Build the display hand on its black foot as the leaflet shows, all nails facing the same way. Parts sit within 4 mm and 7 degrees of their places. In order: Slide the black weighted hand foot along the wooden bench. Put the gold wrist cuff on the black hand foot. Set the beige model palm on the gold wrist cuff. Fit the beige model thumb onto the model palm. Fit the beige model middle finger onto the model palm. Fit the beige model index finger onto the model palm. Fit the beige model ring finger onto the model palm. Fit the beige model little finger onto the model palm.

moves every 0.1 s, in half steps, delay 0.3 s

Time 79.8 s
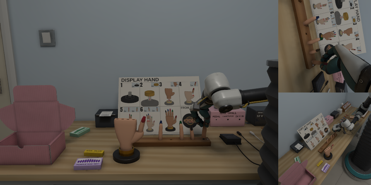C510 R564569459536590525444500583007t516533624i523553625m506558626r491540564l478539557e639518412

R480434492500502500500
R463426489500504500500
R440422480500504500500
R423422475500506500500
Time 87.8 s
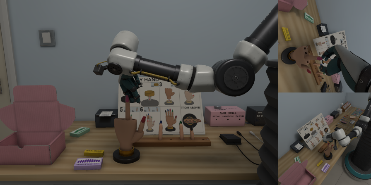C510 R497538440541590514459505591024t515527624i524566626m506566625r491540566l478539559e563516390

R581546534503502501500
R580556535
R581562534504502499500
R582564536
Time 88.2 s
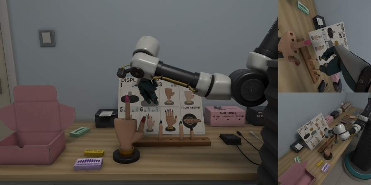C510 R514543448541590515460503592024t515527624i524566626m506566625r491540566l478539559e579523396

R577564535503502501500
R570564532
R558562526503502501500
R544556519
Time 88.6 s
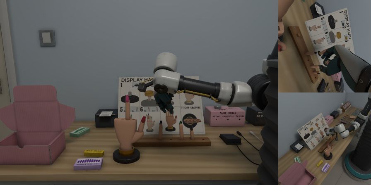C510 R530557455541590516461501592024t515527624i524566626m506566625r491540566l478539559e597527402

R527548511
R512536504
R504526499
R499516498
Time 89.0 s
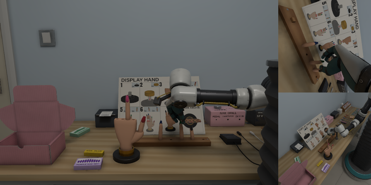C510 R541569461541590516462500593024t515527624i524566626m506566625r491540566l478539559e608527406

R499508498
hold
hold
hold
